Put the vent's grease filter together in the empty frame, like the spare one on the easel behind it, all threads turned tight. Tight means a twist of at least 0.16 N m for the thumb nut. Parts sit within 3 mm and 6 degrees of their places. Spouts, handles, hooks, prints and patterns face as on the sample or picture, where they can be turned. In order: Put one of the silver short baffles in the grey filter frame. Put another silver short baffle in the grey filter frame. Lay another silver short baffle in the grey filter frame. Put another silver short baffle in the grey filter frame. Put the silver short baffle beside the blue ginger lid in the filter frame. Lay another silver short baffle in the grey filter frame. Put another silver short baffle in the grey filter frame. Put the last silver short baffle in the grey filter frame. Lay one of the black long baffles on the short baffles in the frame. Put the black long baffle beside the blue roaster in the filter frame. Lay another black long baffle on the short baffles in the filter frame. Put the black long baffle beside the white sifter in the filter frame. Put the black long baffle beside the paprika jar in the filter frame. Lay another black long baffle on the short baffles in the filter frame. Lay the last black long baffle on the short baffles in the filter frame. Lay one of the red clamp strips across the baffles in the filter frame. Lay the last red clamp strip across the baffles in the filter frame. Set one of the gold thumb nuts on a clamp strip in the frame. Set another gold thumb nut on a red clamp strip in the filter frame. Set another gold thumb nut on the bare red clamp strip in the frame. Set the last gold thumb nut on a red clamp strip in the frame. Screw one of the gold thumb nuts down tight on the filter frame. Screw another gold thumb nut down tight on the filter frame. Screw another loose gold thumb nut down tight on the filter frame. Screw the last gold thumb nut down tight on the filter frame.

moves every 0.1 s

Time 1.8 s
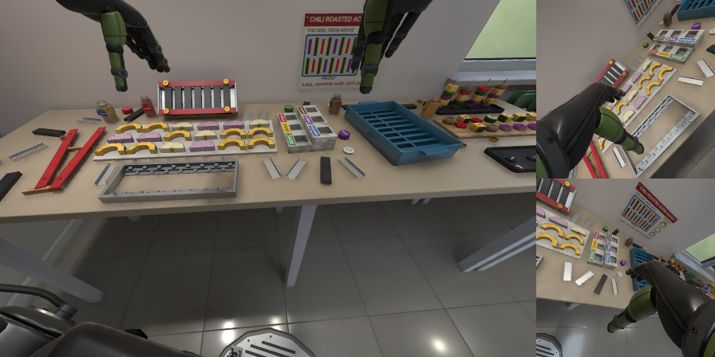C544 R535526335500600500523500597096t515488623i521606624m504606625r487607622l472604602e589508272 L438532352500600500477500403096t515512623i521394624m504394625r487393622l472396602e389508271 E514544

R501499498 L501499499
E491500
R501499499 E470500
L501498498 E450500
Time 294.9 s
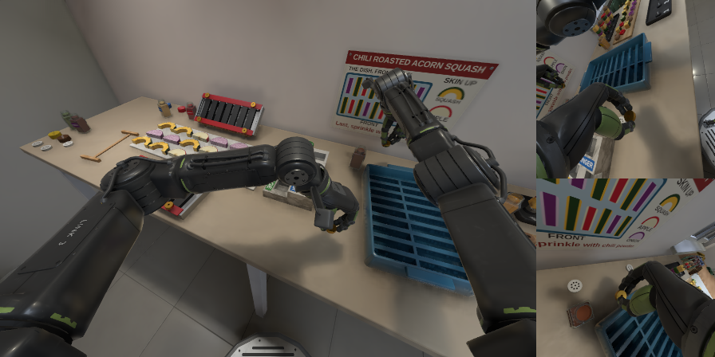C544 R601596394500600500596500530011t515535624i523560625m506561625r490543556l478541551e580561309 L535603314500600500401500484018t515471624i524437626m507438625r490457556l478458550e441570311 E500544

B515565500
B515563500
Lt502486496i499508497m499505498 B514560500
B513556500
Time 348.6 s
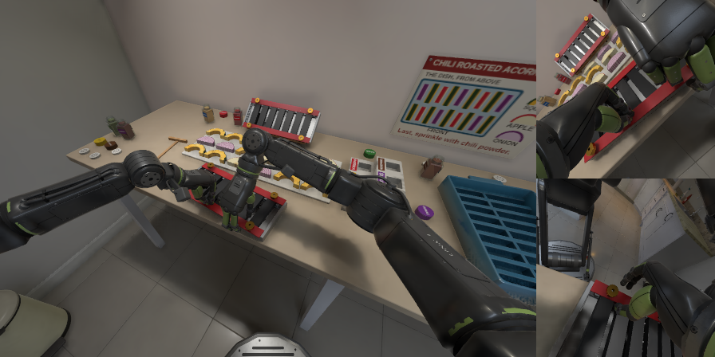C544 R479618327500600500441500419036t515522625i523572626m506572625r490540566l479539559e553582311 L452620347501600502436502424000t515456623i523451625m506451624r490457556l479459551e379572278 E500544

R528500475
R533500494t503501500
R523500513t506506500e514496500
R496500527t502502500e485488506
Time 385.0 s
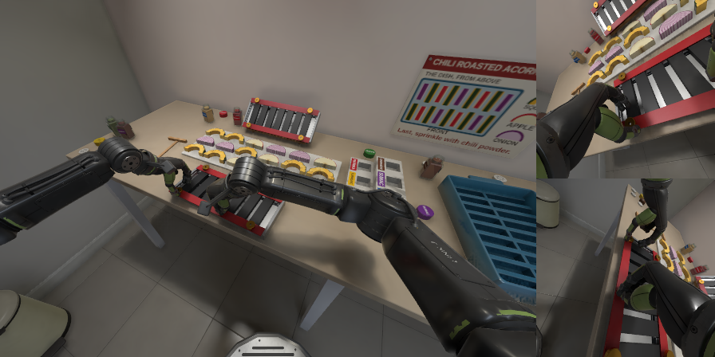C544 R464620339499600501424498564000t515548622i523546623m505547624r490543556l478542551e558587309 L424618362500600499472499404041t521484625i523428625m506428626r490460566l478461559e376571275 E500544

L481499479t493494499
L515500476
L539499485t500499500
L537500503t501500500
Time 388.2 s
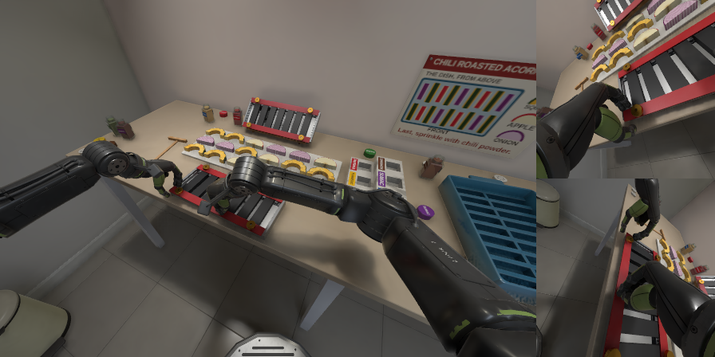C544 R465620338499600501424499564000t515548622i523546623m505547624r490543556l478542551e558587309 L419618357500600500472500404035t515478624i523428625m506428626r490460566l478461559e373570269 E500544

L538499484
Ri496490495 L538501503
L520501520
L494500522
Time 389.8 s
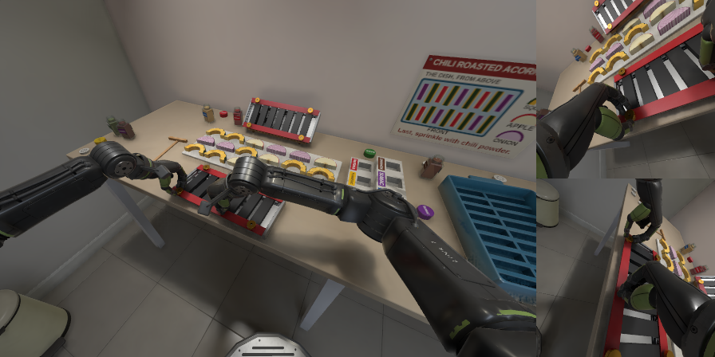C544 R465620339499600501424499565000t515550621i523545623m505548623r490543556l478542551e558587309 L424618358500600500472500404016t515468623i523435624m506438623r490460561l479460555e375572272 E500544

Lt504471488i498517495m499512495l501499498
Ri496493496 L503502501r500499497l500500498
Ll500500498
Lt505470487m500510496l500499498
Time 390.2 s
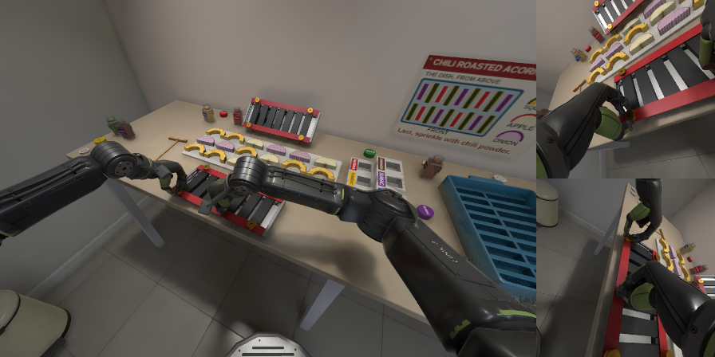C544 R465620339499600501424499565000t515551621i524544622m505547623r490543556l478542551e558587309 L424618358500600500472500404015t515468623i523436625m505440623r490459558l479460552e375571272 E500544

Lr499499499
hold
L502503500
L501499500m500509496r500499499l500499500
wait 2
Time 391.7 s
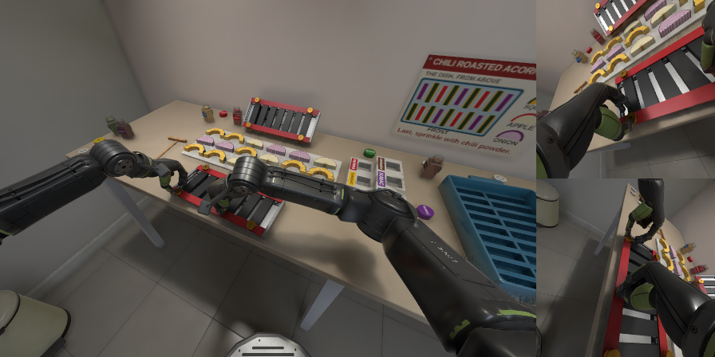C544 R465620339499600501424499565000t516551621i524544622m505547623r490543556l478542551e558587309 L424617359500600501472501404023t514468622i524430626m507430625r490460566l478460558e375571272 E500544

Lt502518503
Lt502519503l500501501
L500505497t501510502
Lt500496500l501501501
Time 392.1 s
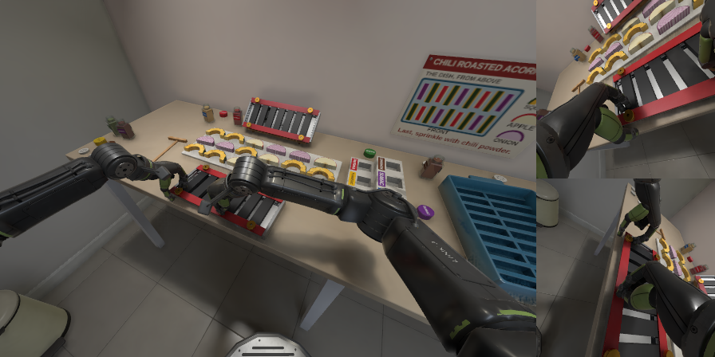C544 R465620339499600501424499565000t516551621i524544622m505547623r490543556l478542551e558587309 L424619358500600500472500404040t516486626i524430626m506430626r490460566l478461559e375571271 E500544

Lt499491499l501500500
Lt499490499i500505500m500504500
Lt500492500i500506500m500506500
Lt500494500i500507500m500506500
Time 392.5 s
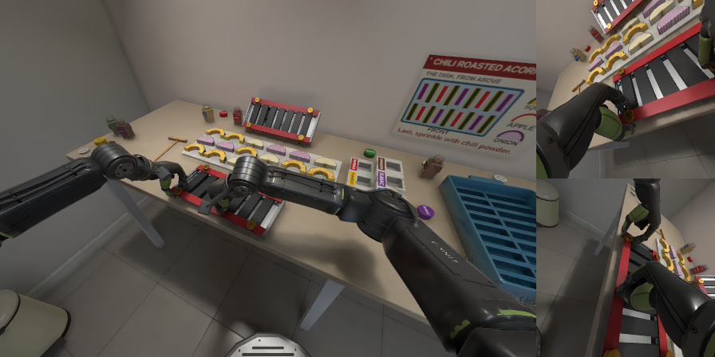C544 R465620339499600501424499565000t516551621i524544622m505547623r490543556l478542551e558587309 L424619358500600500472500404025t515474625i524434626m507433626r490460566l479461559e375571271 E500544

Lt500494500i500507500m500501500
Lt500494499i500502499m500500499
Lt500496499i499505499m500504499
Lt501484495i498511496m499511496r500500498l500500498
Lt503472489i497518494m499517493r500500497
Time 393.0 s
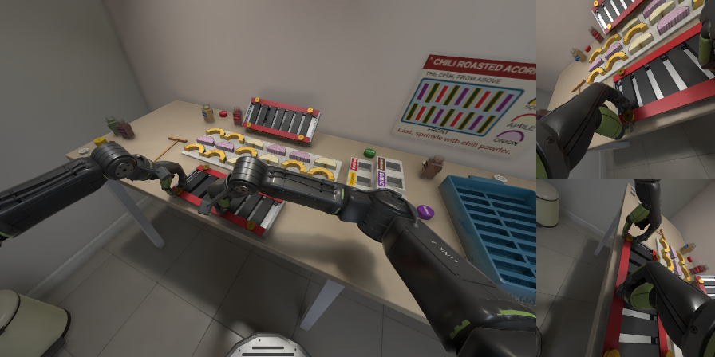C544 R465620339499600501424499565000t516551621i524544622m505547623r490543556l478542551e558587309 L424619358500600500472500404020t515470624i524437626m506434626r490460565l479461558e375571271 E500544

Lt504466485i497520492m499520491r500500497l501500497
Lr500500497
Lt505467485r500500497l501499498
Lt505473489i496517494m499511495r500500497l500500498
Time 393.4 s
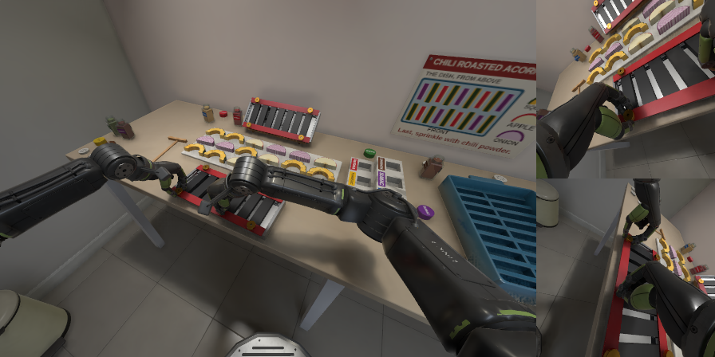C544 R465620339499600501424499565000t516551621i524544622m505547623r490543556l478542551e558587309 L424619358500600500472500404016t515469624i526437626m507439624r490460561l479460555e375571271 E500544

Lt504477492i496515495m499509497r500500497l500500498
Li496516495l500500498
Lt504477491r500499497l500499498
hold
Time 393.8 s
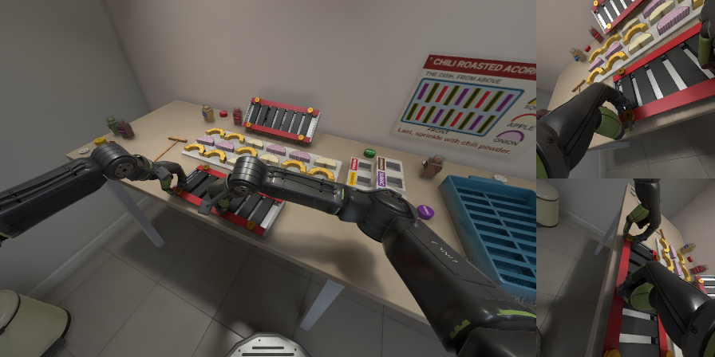C544 R465620339499600501424499565000t516551621i524544622m505547623r490543556l478542551e558587309 L424619358500600500472500404016t515469624i525437626m506438625r490459558l479460553e375571271 E500544

hold
L501499500500506500500i496516494m500509496r499499499l500499499
L502499499500513500500
L502499499500517500500
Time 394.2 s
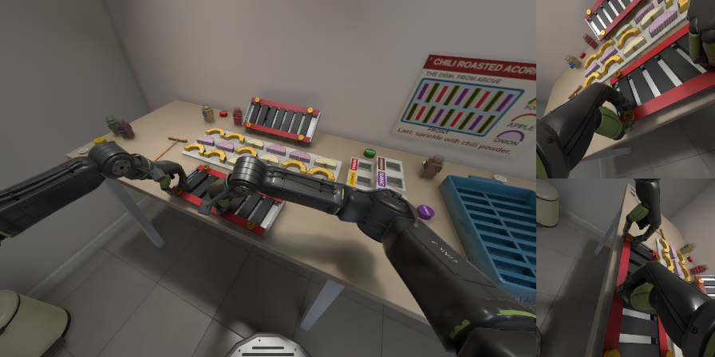C544 R465620339499600501424499565000t516551621i524544622m505547623r490543556l478542551e558587309 L425619358500600500460500408017t516470624i524437626m506439625r490458556l478459552e375571271 E500544

L501499499500519500500t503476491r500498499l500499499
L501499500500520500500t502475490i498517493
L502499500500520500500
L502499499500521500500t500471488i497519493m500509496
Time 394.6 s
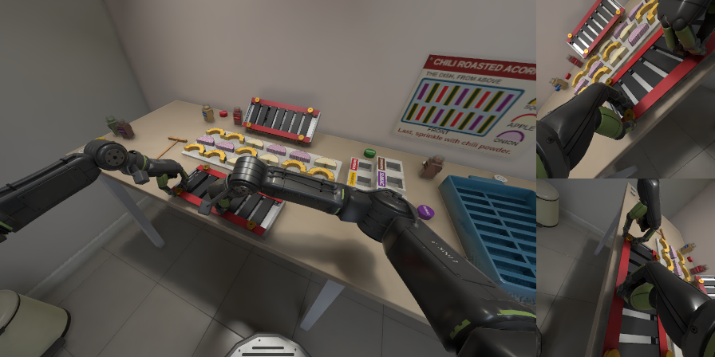C544 R465620339499600501424499565000t516551621i524544622m505547623r490543556l478542551e558587309 L424619358500600500435500424016t520470624i524436626m506441624r490457556l478458551e376572273 E500544

L502499499500521500500t499468486i496522492m500510496
L501499499500500500500t497467486i497524491
hold
Lt495467485
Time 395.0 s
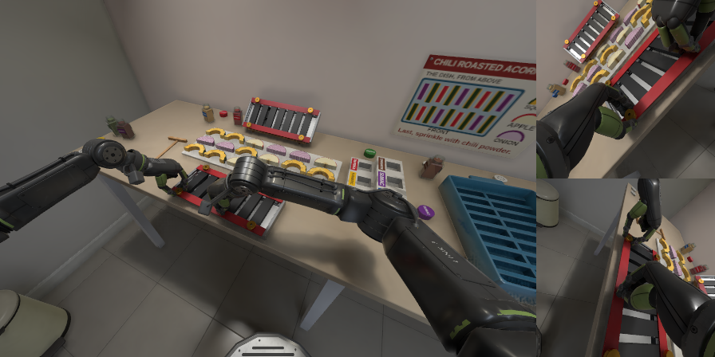C544 R465620339499600501424499565000t516551621i524544622m505547623r490543556l478542551e558587309 L424619358500600501432501426016t521469624i526436627m507441624r490457556l478458551e376572273 E500544

hold
hold
Lt497468486i494523491m499507496
L502498498t496484495i497511497m500504498
Lt500501500i501500500m501500500
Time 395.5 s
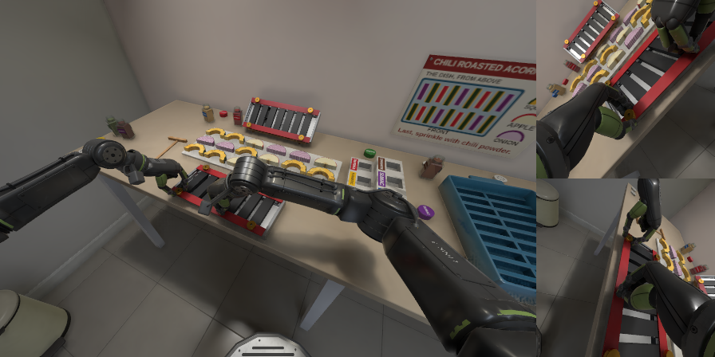C544 R465620339499600501424499565000t516551621i524544622m505547623r490543556l478542551e558587309 L424619358500600501432501427017t520470624i525435627m506440625r490457556l478458551e376572273 E500544

Lt501503500i502498500m500499500
L502497499t501504500i501496500m500497500
L502497498t498510500i499489499m500489500r500502502l500501502
L503497498500498500500t496508500i498492499m500487500r500501504l500501503
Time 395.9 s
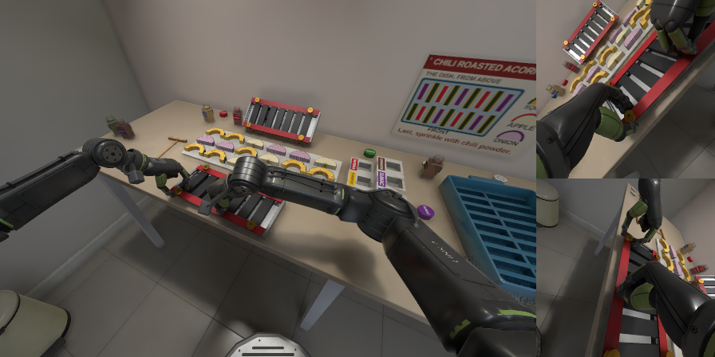C544 R465620339499600501424499565000t516551621i524544622m505547623r490543556l478542551e558587309 L425618358500600500432500427032t520477624i526428626m507432625r490458557l478458552e376572273 E500544

L502498498499486501500t495504500i498497499m500491500r500502507l500501503
L502498498499474501500m500498500l501502505
L502498498499469500500t498499500r500500504l501501503
L501499499500468500500i499501500r500500502l500500503
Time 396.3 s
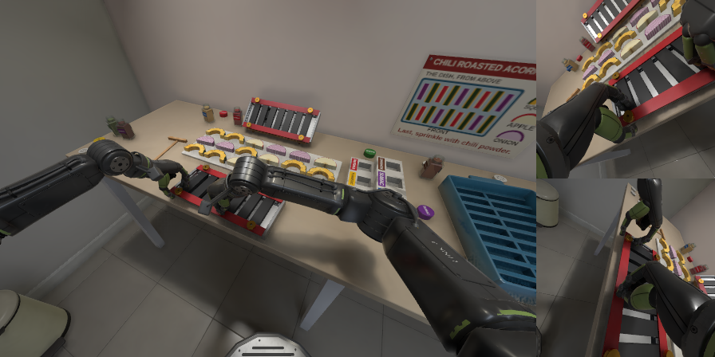C544 R465620339499600501424499565000t516551621i524544622m505547623r490543556l478542551e558587309 L425618357500600499464499407037t516479624i524427625m507427625r490459564l478460557e375571272 E500544

L501499500500468501500t499500500r500500502l500500502
L502499499500469500500t499500500
L502499500500480500500r500500502
Lr500501501l501500501
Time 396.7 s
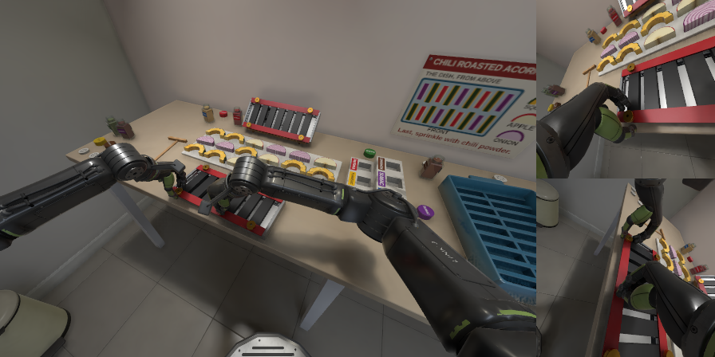C544 R465620339499600501424499565000t516551621i524544622m505547623r490543556l478542551e558587309 L425618357500600499499499400036t515479624i524427625m507428625r490459566l478460558e376572273 E500544

hold
hold
L500500499l500501501
L499500500501500500500t500492499i500504499m500503499r500500499l500501500
L499501500t500496500i500505500m500504500r500499500
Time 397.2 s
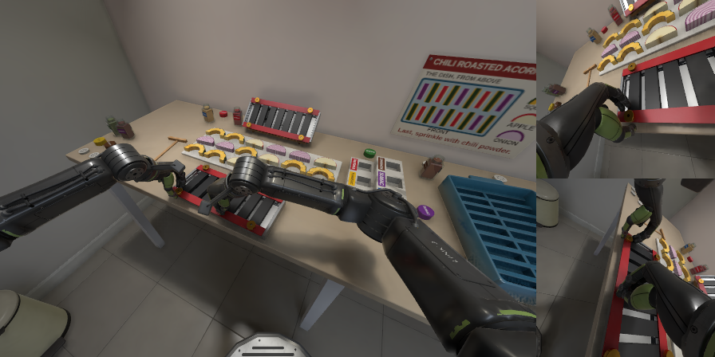C544 R465620339499600501424499565000t516551621i524544622m505547623r490543556l478542551e558587309 L425618357500600500500500400030t515475624i524430625m507429624r490460566l479461559e376572273 E500544

Lt500496500m500504500
Lt500498501i500504501m500504501r500500501
Lt500497500i500505500m500504500
Lt500496500i500506500m500505500
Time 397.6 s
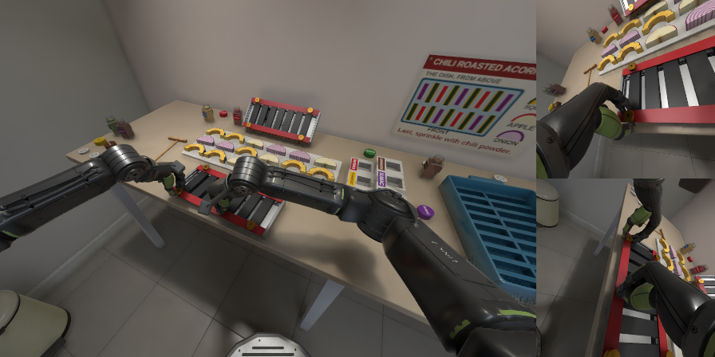C544 R465620339499600501424499565000t516551621i524544622m505547623r490543556l478542551e558587309 L425618357500600500499500400022t515472624i524435626m507435625r490460566l479461559e376572273 E500544

Lt500495500i500502500m500505500
Lt500499500m500505500
Lt501491497i499507498m499504498r500500499
Lt502478492i498514495m499509495r500500497l501499498
Lt502476491i498515495m499510495
Lt502476491m500511495r500500497l501500497
Lr500500497l500500498
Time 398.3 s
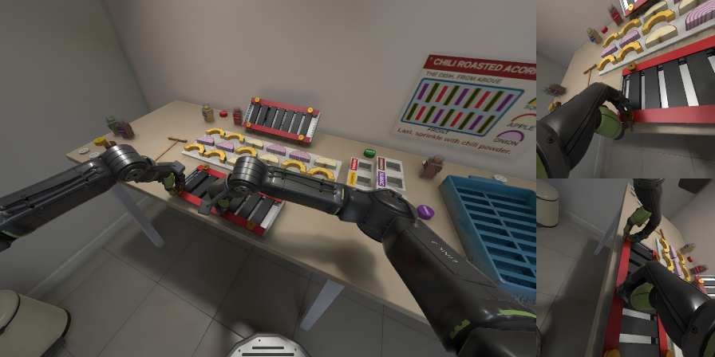C544 R465620339499600501424499565000t516551621i524544622m505547623r490543556l478542551e558587309 L425618357500600500499500400017t515469624i524437625m506438625r490460563l479461556e376572273 E500544

Li497515495r500500497l500500498
Lr500500497l500500498
hold
Lr500499497l500499498
hold
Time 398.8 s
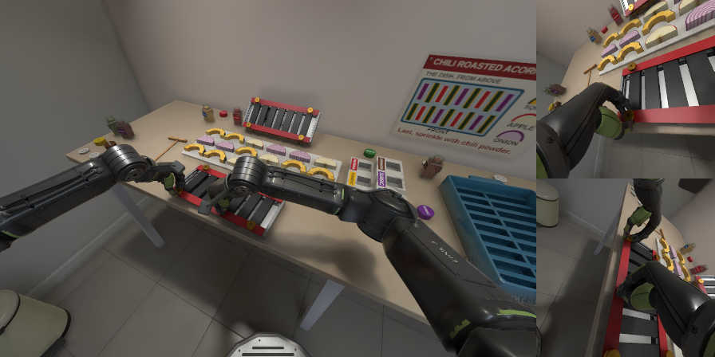C544 R465620339499600501424499565000t516551621i524544622m505547623r490543556l478542551e558587309 L425618357500600500500500400017t515469624i524437626m507438625r490460559l479460554e376572273 E500544

hold
Lr500499498l500499498
hold
L500499499
Lr499499499
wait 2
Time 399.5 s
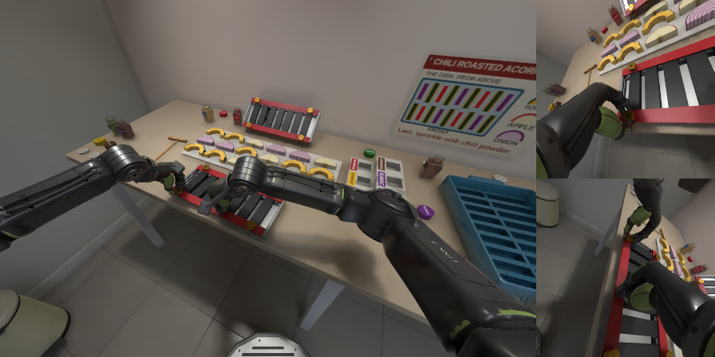C544 R465620339499600501424499565000t516551621i524544622m505547623r490543556l478542551e558587309 L424618357500600500499500400017t515469624i524437626m507438625r490458556l478459551e376572273 E500544

L501498499500505501500
L501498500500511501500
L501498500500516500500t503473489i497517494m499512495r500499500
L501498500500519500500t502470487i497518493m499513494
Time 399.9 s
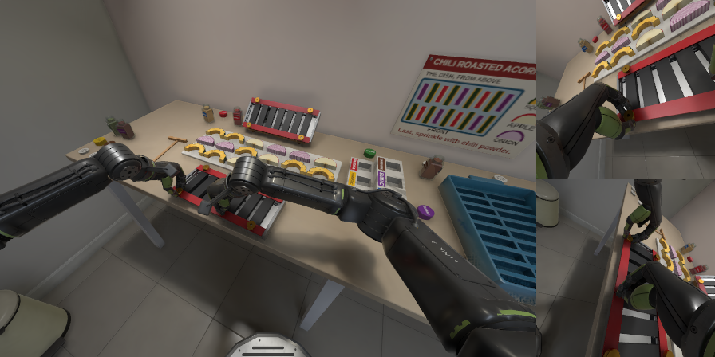C544 R465620339499600501424499565000t516551621i524544622m505547623r490543556l478542551e558587309 L424618357499600500481500402016t518469624i524436626m506439624r490457556l478459551e375572272 E500544

L501498500500521500500t501468486i497520493m499514494
L501498500500521499500i497520492
L501498500501521499500e499495500
L501498499501520500500t498468485m500512494
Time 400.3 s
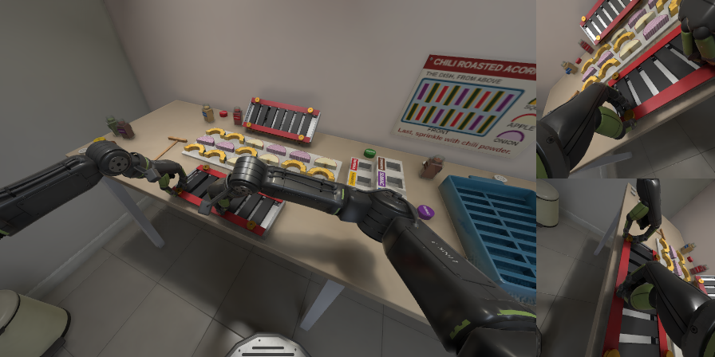C544 R465620339499600501424499565000t516551621i524544622m505547623r490543556l478542551e558587309 L424618358500600500452500412015t521469624i523436626m505440624r490457556l478459551e375571271 E500544

L501498499500515500500
L502498499500510500500t495468486i498521492
L502498499500508500500
L502498499500507500500t493469486i498522492
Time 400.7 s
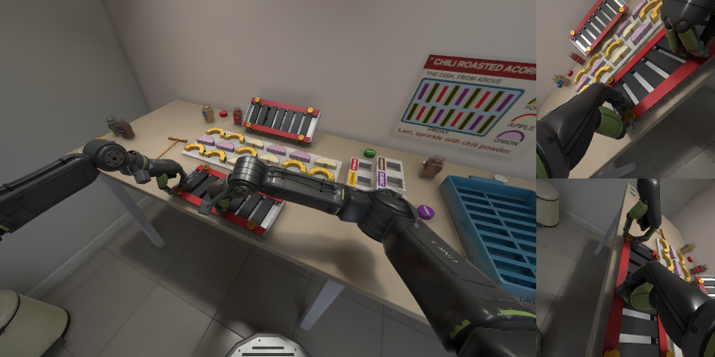C544 R465620339499600501424499565000t516551621i524544622m505547623r490543556l478542551e558587309 L424618358500600500440500420015t521468624i523435626m505440624r490457556l478459551e375571272 E500544

L502498499500507500500
L502498499500508500500t492469486
L502498499500508500500
L502498499500507500500t491469486
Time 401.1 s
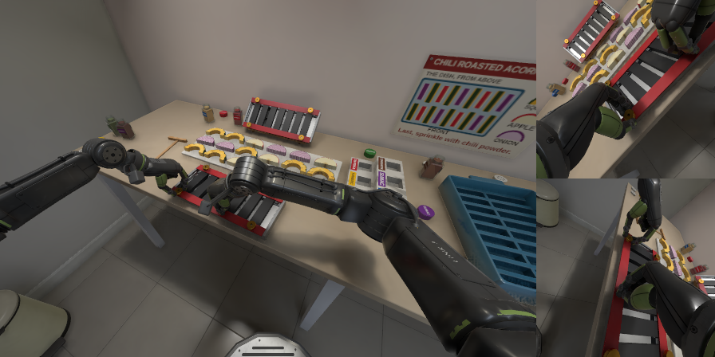C544 R465620339499600501424499565000t516551621i524544622m505547623r490543556l478542551e559587309 L424618358500600500432500427015t521468624i522435626m505440624r490457556l478459551e376571273 E500544

L501499499500499500500
L501499499500497500500t490469486
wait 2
Lt500470487m501511495
Lt500474489i498519493m500509495
L502498499t499489497i500508498m500504498
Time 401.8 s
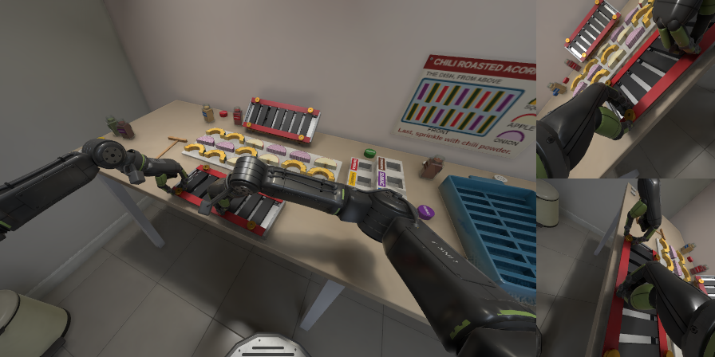C544 R465620339499600501424499565000t516552621i524544622m505547623r490543556l478542551e559587309 L424618358500600500433501425015t512468623i523435626m505440624r490457556l478459551e376571273 E500544

Lt500501500i500499500m499499500
L501497499t500502500i500497500m500497500
L501496499t499504499i499495500m500495500
L501488500t501509500i500491499m500489500r500502503l500500502
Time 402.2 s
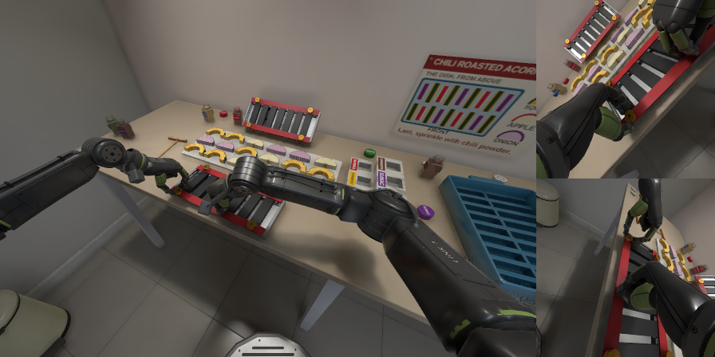C544 R465620339499600501424499565000t516552621i524544622m505547623r490543556l478542551e558587309 L425617358500600500433500426024t512472623i523431626m505436624r490457556l478459551e376571273 E500544

L502478501500499501500t502509500i501495499m501489500r500503504l500501503
L505477508500490501500t503505501i501498500m501494501r500502506l501502506
L510482517500479500500
L514490522500473500500l500500503
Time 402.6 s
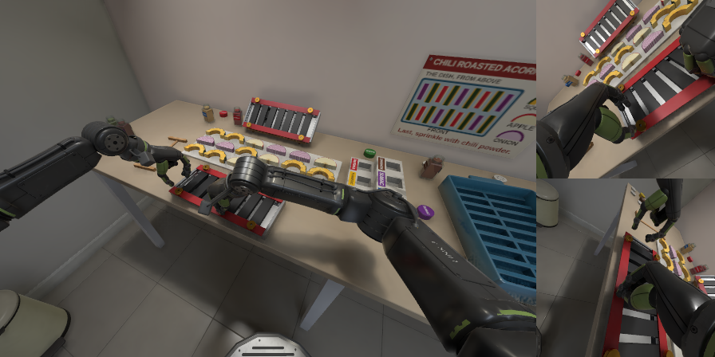C544 R465620339499600501424499565000t516552621i524544622m505547623r490543556l478542551e558587309 L427609363500600500450500413037t515479624i524427626m506427625r490460563l479461557e377569276 E500544

L515496523500472501500r500500502l500500502
L515499523500472501500r500500502
L515500523500472500500r500500502
L515499524500471500500r500500502l501500501e524498527
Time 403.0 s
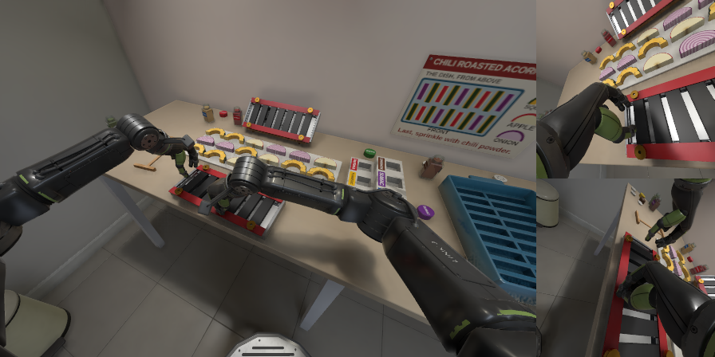C544 R465620339499600501424499565000t516552621i524544622m505547623r490543556l478542551e558587309 L433608373500600500491500400037t515479624i523427626m506427625r490460565l478461559e385569286 E500544

L514499523500471500500
L514499522500473501500
L514500521500474501500
L512502518501477501500
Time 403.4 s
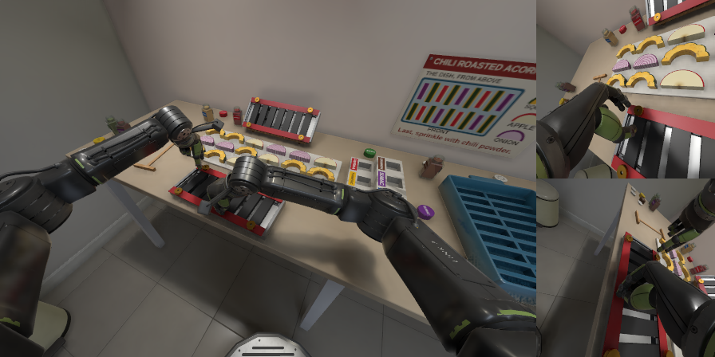C544 R465620339499600501424499565000t516552621i524544622m505547623r490543556l478542551e558587309 L439608383500600499531499405036t515479624i523427626m506427625r490460566l479461559e398568298 E500544

L510506514501482500500
L506510509500488500500
L503511504
L501508501500499500500
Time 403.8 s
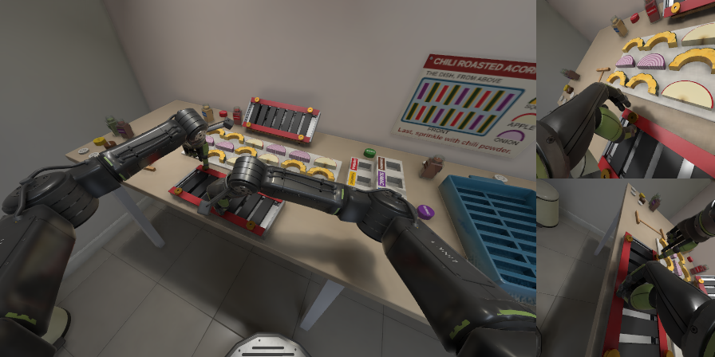C544 R465620338499600501424499565000t516552621i524544622m505547623r490543556l478542551e558587308 L441613387500600499545499411036t515479624i523427626m506427625r490460566l479461559e406570303 E500544

hold
L501500499
hold
hold
L499504499500499501500
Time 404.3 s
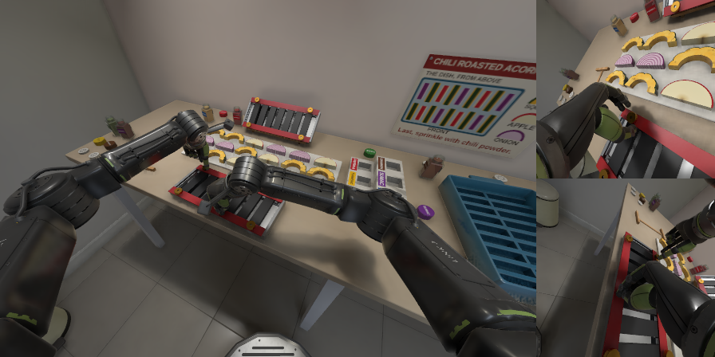C544 R465620338499600501424499565000t516552621i524544622m505547623r490543556l478542551e558587308 L441613387500600499545499411036t515479624i523427626m506427625r490460566l479461559e406570303 E500544

L498508498
L499509499
L500507499501500500500t500499500i500501500
L501505499t501491499i500506499m500504499r500500499
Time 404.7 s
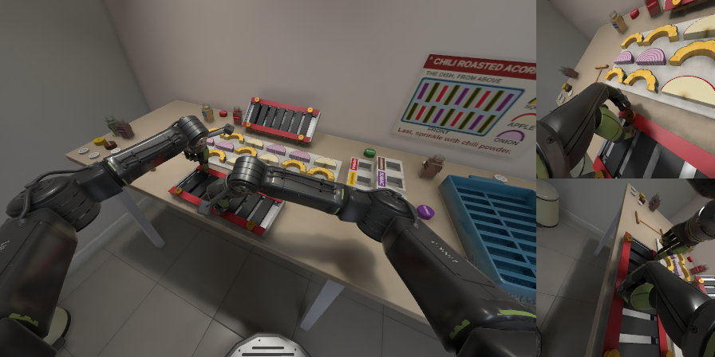C544 R465620338499600501424499565000t516552621i524544622m505547623r490543556l478542551e558587308 L440617387500600500546500411036t515479624i523427626m506427625r490460566l479461559e406572302 E500544

Lt500497500i500503500m500503500r500500501
L500500500t501488497i499507498m500506498r500500499l500500499
Lt500498500i500504500m500504500r500500501l500500501
Lt500499501m500504501
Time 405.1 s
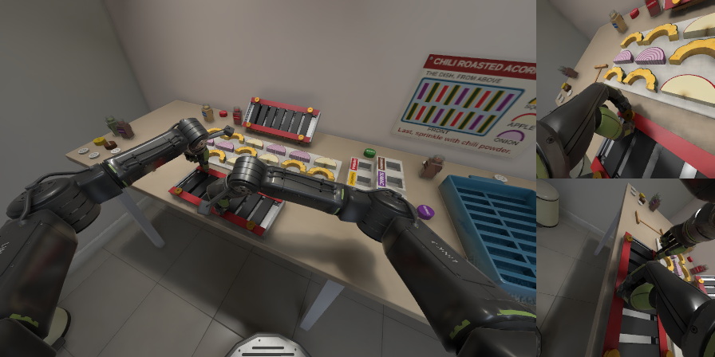C544 R465620339499600501424499565000t516552621i524544622m505547623r490543556l478542551e558587308 L440618387500600500546500411022t516471623i523434625m506433624r490460566l479461559e406573302 E500544

L501499499t499505501i501497501m500503501
L501500499m500504500
Lt500503500m500505500r500500499l500500499
Lt501486497i499507498m500505498r500500498
